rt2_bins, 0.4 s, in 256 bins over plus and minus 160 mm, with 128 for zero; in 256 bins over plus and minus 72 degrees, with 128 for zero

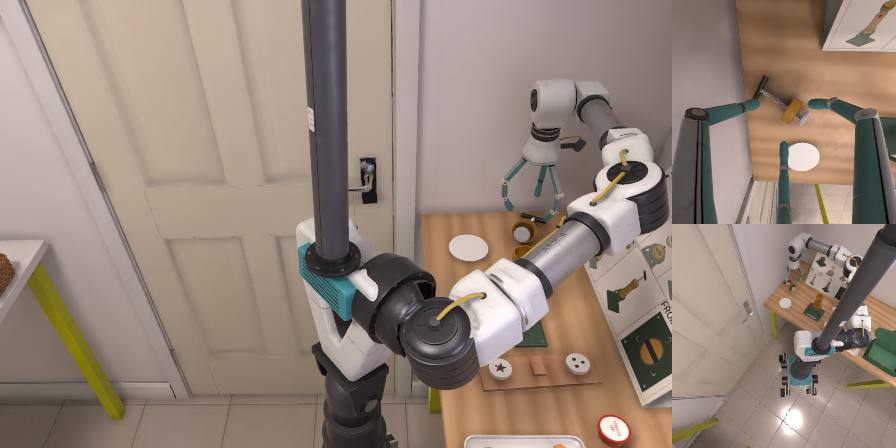R 616 76 98, 3 2 -100, -92 -39 -4, 84, tips 0 -49 200, 42 24 199, -41 24 199. Base. Camera -338 -556 985, 40 65 -65, 81 -58 -7

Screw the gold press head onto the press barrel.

0 129 128 100 128 128 128 133 128 128 128 128 128 128 128 128 128 128 128 128
